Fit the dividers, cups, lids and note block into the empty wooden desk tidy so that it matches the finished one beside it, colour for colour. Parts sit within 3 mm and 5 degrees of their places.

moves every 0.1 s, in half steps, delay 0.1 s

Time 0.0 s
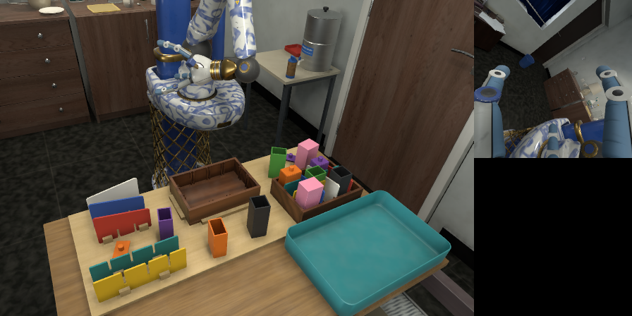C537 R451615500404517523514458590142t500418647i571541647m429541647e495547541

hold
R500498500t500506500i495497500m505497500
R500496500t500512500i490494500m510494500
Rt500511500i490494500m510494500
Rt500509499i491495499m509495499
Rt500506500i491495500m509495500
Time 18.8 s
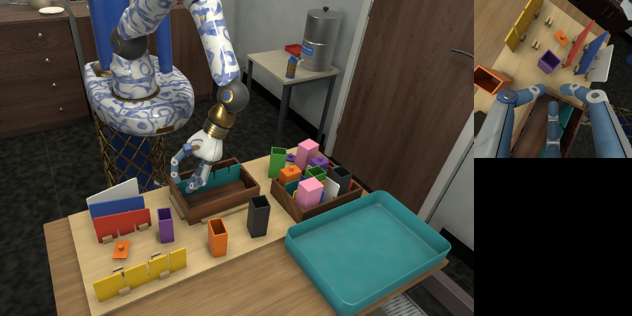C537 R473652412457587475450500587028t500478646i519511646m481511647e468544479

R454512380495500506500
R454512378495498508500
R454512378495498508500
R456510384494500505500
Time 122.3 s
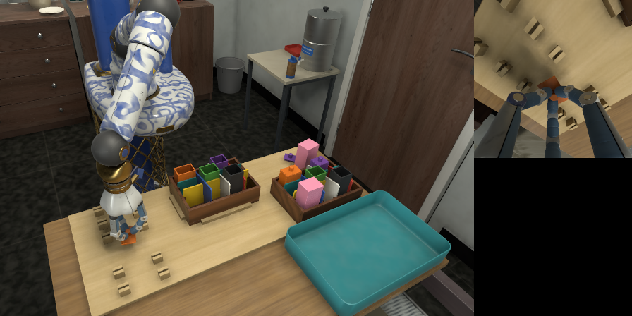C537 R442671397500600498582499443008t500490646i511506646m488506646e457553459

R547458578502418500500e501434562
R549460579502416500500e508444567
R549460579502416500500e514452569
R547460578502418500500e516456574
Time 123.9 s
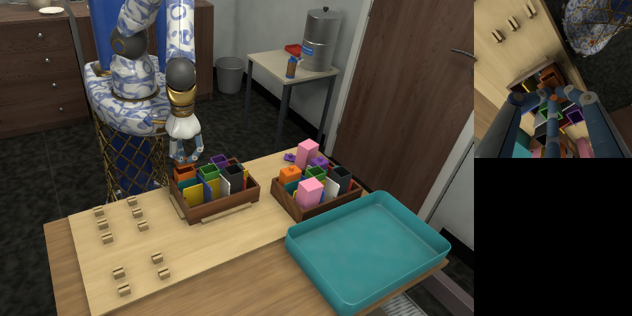C537 R470654442500600499551501586008t500490646i511506646m488506646e461530496

R496506498
R496508498t500509496i485494492m514494492
R498510500
R500510502
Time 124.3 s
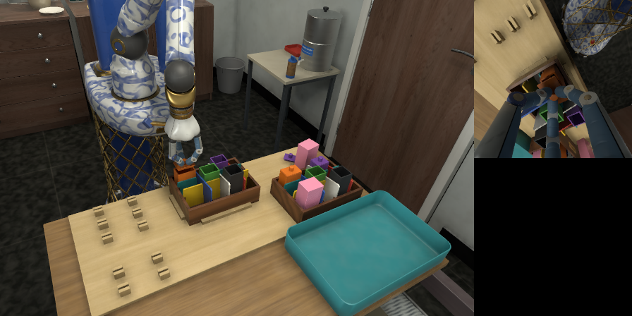C537 R469655442500600499551501586008t500490646i511506646m488506646e461531495

R500510500500498500500
R500510500
R500510500
R500508500
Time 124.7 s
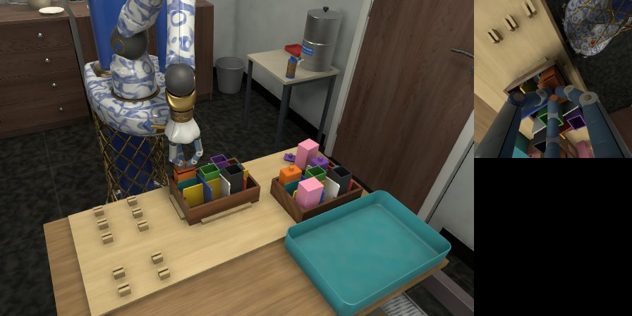C537 R469657442500600499550501587008t500490646i511506646m488507646e462532494

R500508500
R500510500
R500512500
R500514500
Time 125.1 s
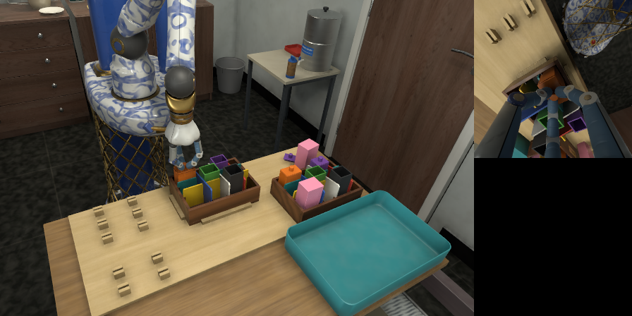C537 R469659442500600499550501587008t500490646i511506646m488507646e463533493

R500516500
R500518500
R500518500
R500522500t500509495i487492492m514492492
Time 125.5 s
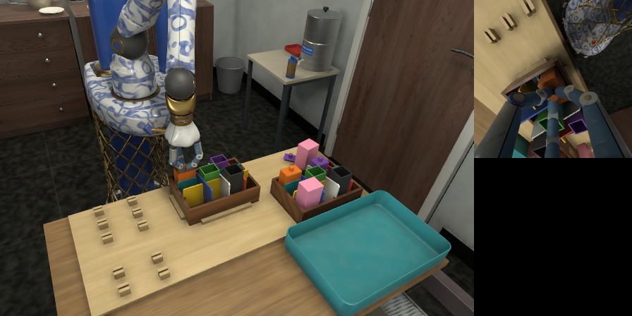C537 R469660442500600499550501587008t500490646i511507646m488507646e463533492

R500526500
R500530500
R500532500502500500500
R502500498
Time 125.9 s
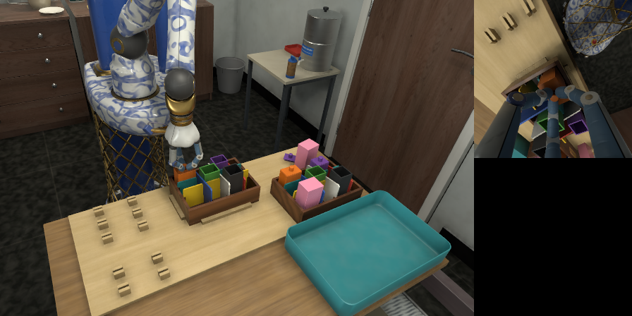C537 R469660442501600499550501587007t500491644i511507645m489507645e464534491

R502500500
hold
hold
hold
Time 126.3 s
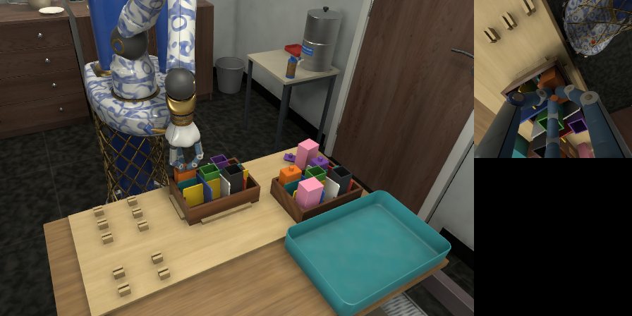C537 R470660442500600500550500587008t500490645i511506645m489507645e463533492

hold
R498504502t500506497i491495496m509495496
R498506502t500501499i498499499m502499499
R500504500t500499500i501500500m499500500
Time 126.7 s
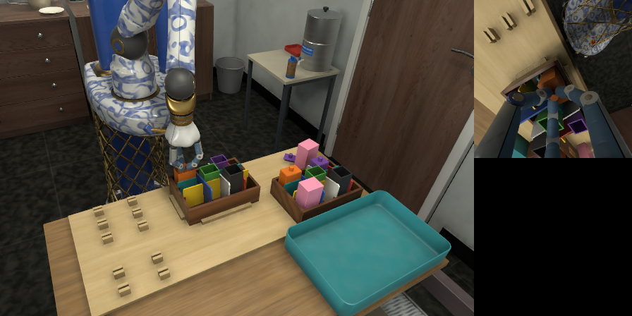C537 R469660442500600500550500587008t500490645i511506646m488507646e463533492

R500502500t500498500i501501500m499501500
Rt500498500i502501500m498501500
Rt500497500i502501500m498502500
Rt500492501i506504501m494504501
Rt500490501i507505501m493504501
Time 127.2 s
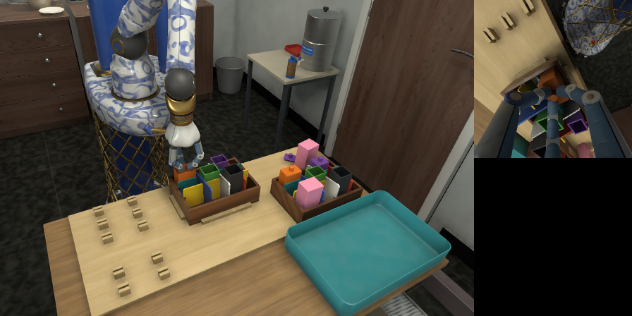C537 R469660442500600500550500587014t500487645i514507645m486508645e463533492

R500498498t500489502i508505502m492505502
R500494498t500491502i507504501m493504502
R500474500t500494502i502501501
R506452505498500498500t500500499i498499499m501499499
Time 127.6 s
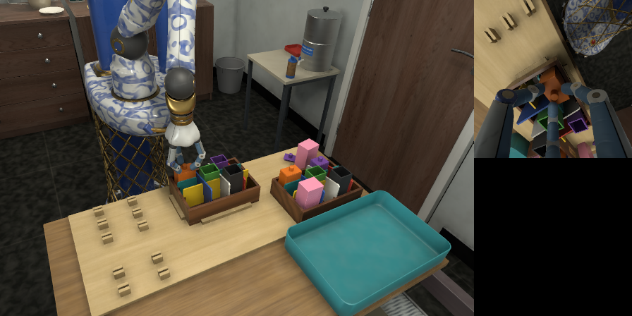C537 R469658442500600500550500587034t500475647i521512647m478513647e463532493

R534452523493498489500t500507498i491495497m509495497
R566470544488494479500t500503500i498499500m503499500
R591498560484492473500t500502499i498499499m502499499
R595516562482492470500t500505498i494496497m506496497
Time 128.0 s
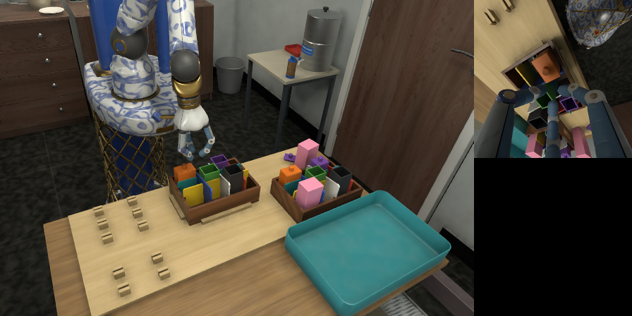C537 R479651448511599493548501588024t500479646i517510646m483510646e457527500

R572518548486494477500t500500501i501501501m499500501
R544510530491496485500
R529506519495496490500
R527506516495498490500t500499500
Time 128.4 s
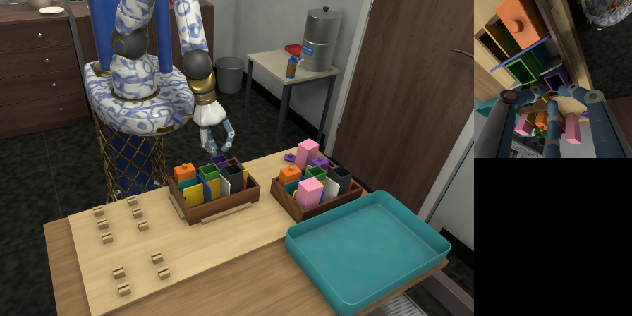C537 R494654457526595485544502590025t500479647i517510646m482510647e454525501

R527506518495498490500
R527506518497498492500
R522508520499498494500e514504501
R530510523495496492500e546510544
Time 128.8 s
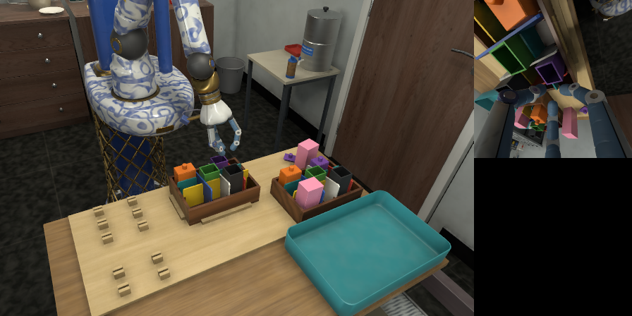C537 R500656461531594483543502590026t500479646i518511647m482510647e453526498

R550510530491496485500e570518574
R565512534488496481500e573528581
R573514538488494481500
R586518548493492485500
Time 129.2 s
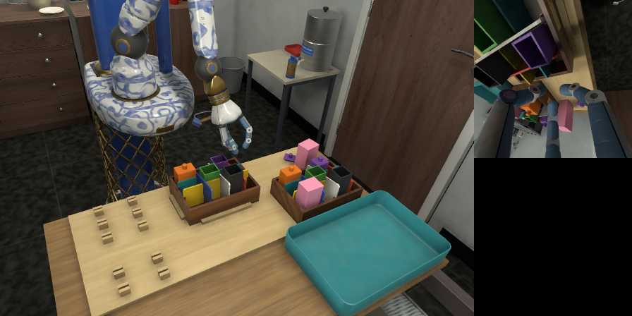C537 R512659468542588478540504592026t500479646i518511647m482510647e467531513

R601524559501490488500
R609528566505490488500
R609528568505490488500
R607526567505488488500
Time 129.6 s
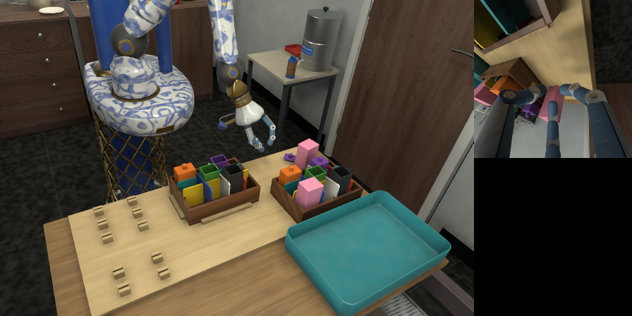C537 R535664481550585483533500594026t500479646i518511647m482510647e478539520

R601524563505488488500
R580520549505492488500
R557514535503494492500
R529506517
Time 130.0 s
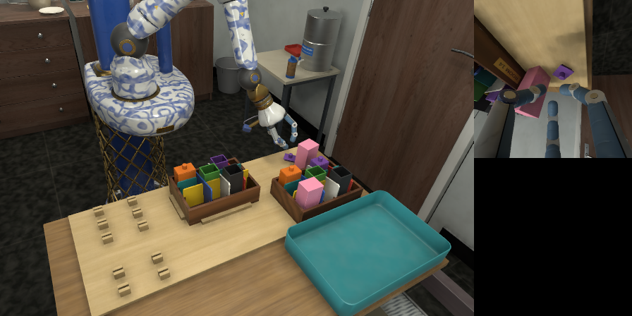C537 R551668491556582488527496596026t500479646i518511647m482510647e484545523

R510502505
hold
hold
R500502502505500514500
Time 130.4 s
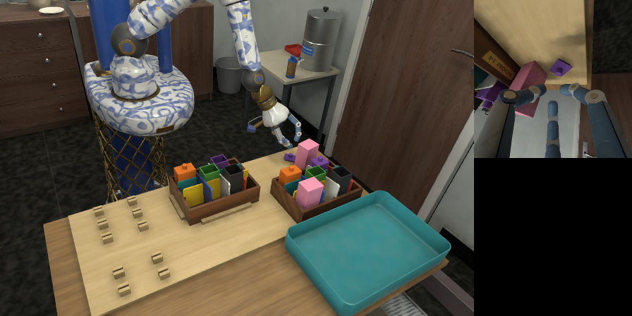C537 R554668493557581489526495596026t500479646i518511647m482510647e485547524

R504506502508500529500
R508502497505500535500
R514498495505500535500e483518346
R514496495507500533500e493536373
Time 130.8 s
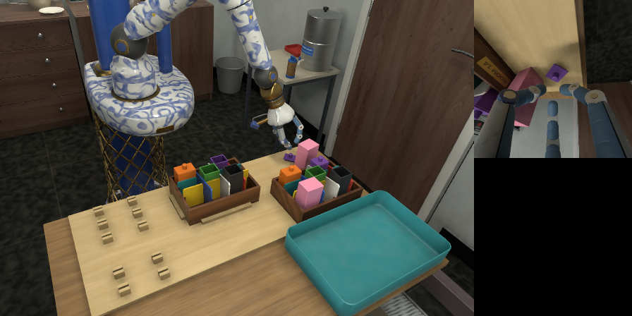C537 R555670492537592491528498596026t500479646i518511647m482510647e483547499

R510508499509500537500e510558407
R512534499510500547500e536590437
R512554499510500549500
R506558501507500533500
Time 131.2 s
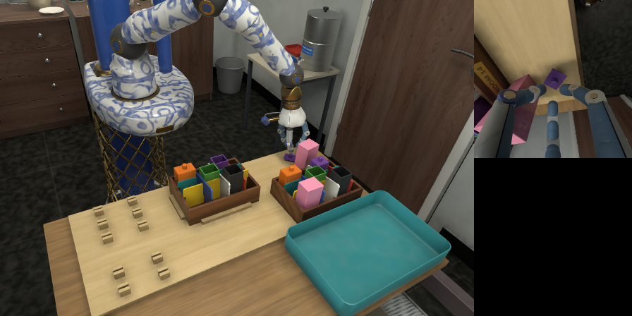C537 R556676492507600497529501596026t500479646i518511647m482510647e488564485

R500546502503500514500
R498524500
hold
hold
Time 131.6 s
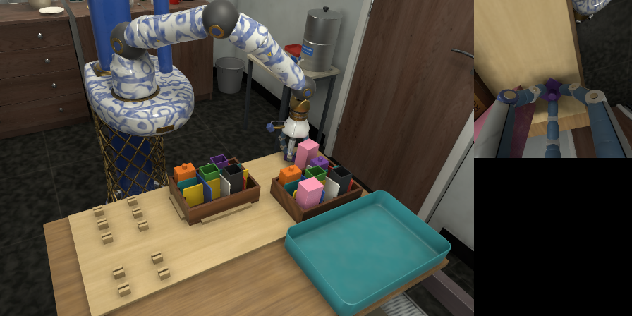C537 R556682492501600498529501596026t500479646i518511647m482510646e492571485

hold
Rt500501500i499499500m501500500
Rt500505500i496497500m504498500
hold
Rt500505500i496497500m504498500
Rt500505500i496498500m504498500
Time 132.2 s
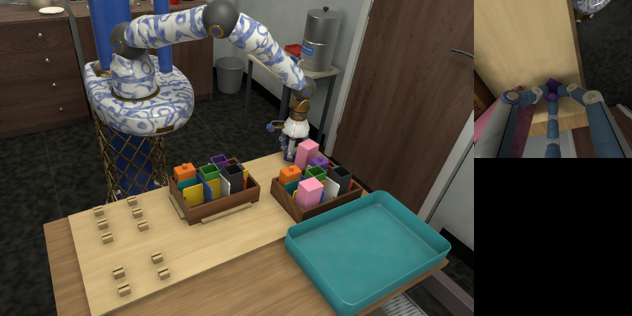C537 R556682492501600498529501596018t500483647i515508647m485509647e492571485

Rt500499500i496498500m504498500
Rt500499500i496498500m504497500
Rt500502499i499499499m501499499
Rt500507497i494497496m506497496
Rt500509497i491495495m509495495
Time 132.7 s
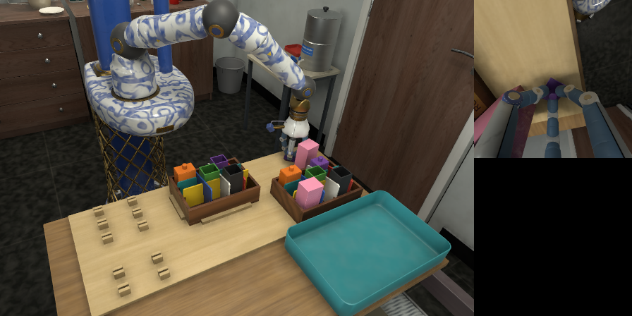C537 R556682492501600498529501596012t500485646i512506647m488506647e492571485

Rt500508497i490495495m510495495
R489488493500496500500i489494494m511494494
R473472484500490500500t500508496i488494493
R447456467500480500500t500509496i487493493m512493493
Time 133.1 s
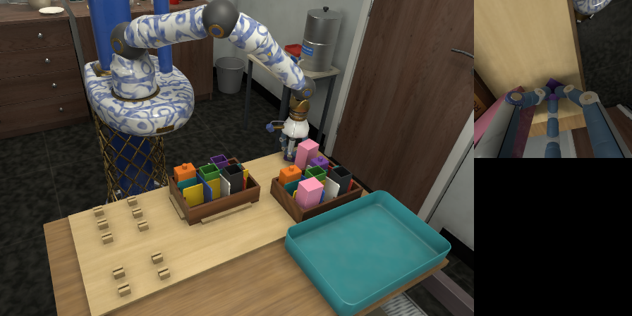C537 R555682491501600498528502596009t500488646i511506646m489506646e491570484

R420448453500470500500m513493493
R405444444500464500500
R399444439500460502500
R397446439502460502500
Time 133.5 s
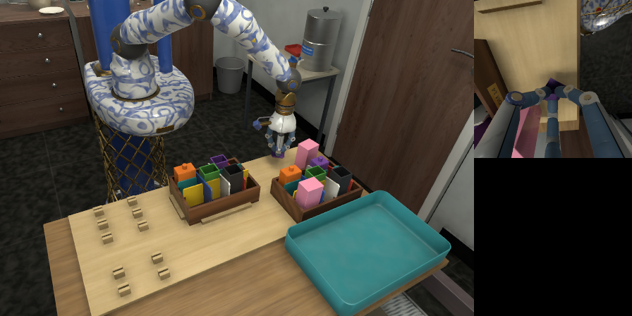C537 R538671481502600498505502600009t500488646i511506646m489506646e474552475

R397446439502460502500
R397446437500460502500
R397446437500460502500
R397450437500460502500
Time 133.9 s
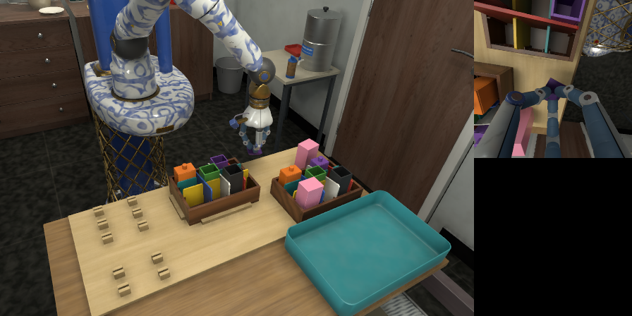C537 R516659469501600498477502597009t500488646i511506646m489506646e453540470

R397456439500460502500
R414478450502468502500
R441502465502478502500
R470512479500488502500
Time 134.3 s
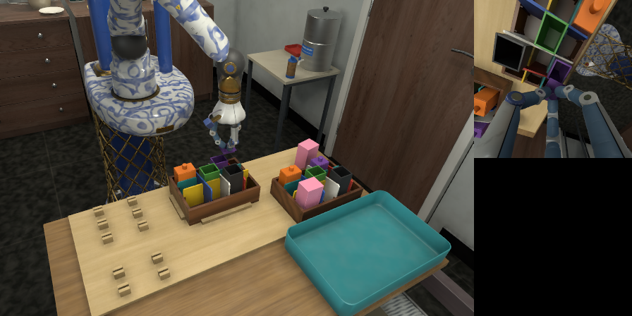C537 R496653458501600499453501588008t500488646i511506646m489506646e437535468

hold
hold
hold
hold
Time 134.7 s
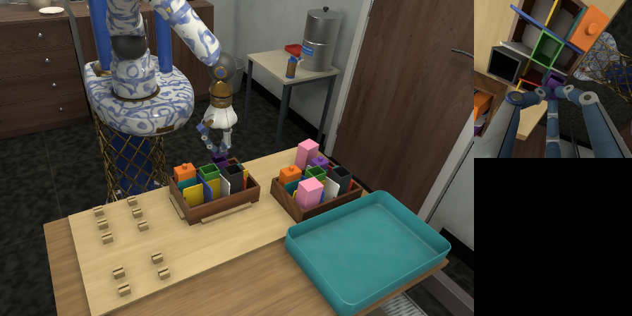C537 R494654456500600498450501587008t500488646i511506646m489506646e436535468

R500502500
R500506500502502500500
R500508498t500509495i487494492m513494492
R498510498
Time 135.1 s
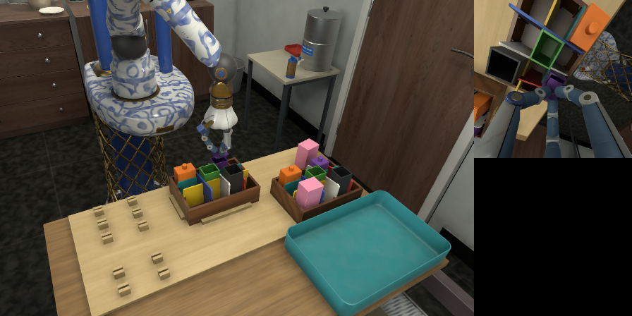C537 R494655456500600499451500587008t500488646i511506646m489506646e437536467

R498510500
R500510502
R502508500
R500510500
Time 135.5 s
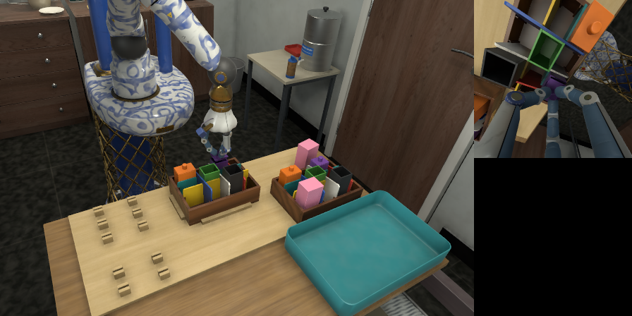C537 R494657456500600499451500587008t500488646i511506646m489506646e437537466

R500510500
R500510500
R500508500
R500510500i487495493m512494493
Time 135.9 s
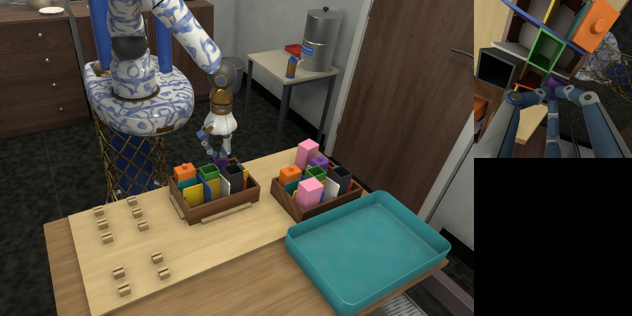C537 R494659456500600499451501587008t500488645i511506646m489506646e438538465

R500514500
R500516500
R500518500
R500520500
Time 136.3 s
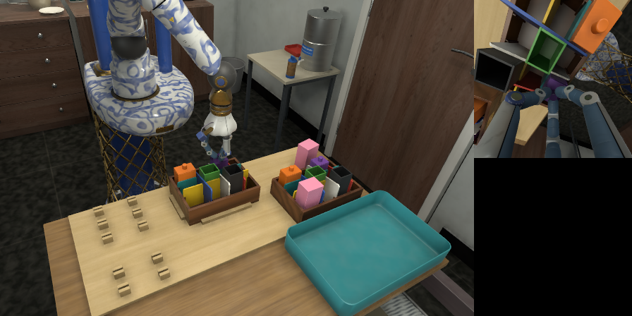C537 R494660456500600499451501587008t500489645i511506645m489506645e439538465

R500520500i488493493m512493493
R500524502
R500528500
R500532500
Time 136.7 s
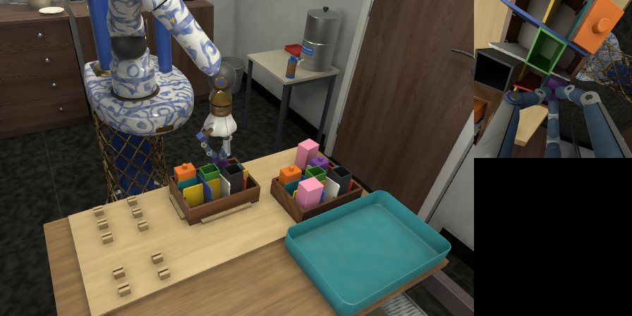C537 R494661456500600498451502587008t500489644i510507644m489507644e439539465

R502502498500500500500
R500500500
hold
hold
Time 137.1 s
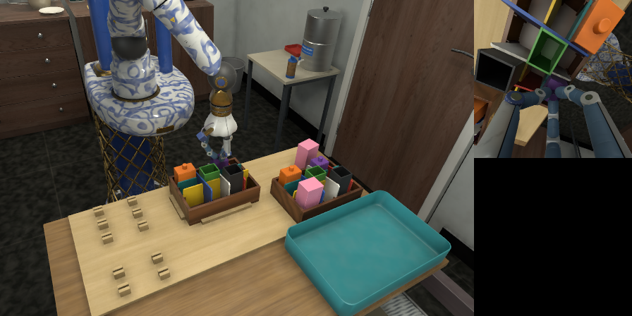C537 R494660456501600498451502587008t500489645i511506645m489507645e439538465

hold
hold
R498504500502500502500i489494494m511494494
Rt500503499i495497498m505497498
Rt500499500i501500500m500501500
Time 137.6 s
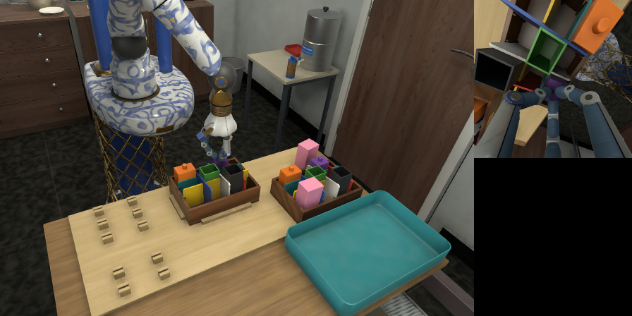C537 R494660456500600499451501587008t500489645i511506645m489507645e439538465

R500502500m499501500
Rt500498500i502501500m498501500
Rt500498500i502501500m498501500
Rt500495500i504502500m496502500
Rt500487501i511506501m489506501
R500500500t500478501i518511501m482510501
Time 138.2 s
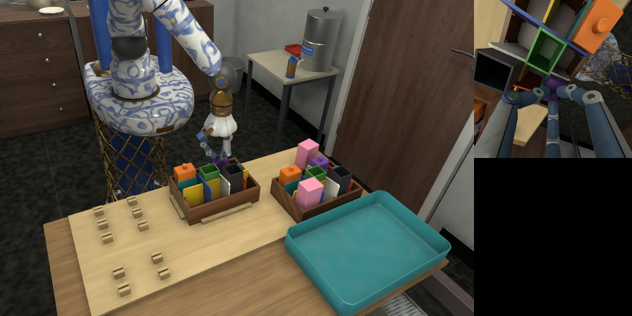C537 R494660456500600499451501587019t500483645i515508645m485509645e439539465

R500494500t500474501i525514501m475514501
R500476500t500482501i527516500m472516500
R504456502500504498500t500491501i514508500m486508500
R523446510495516488500t500498501i502501501m498501501
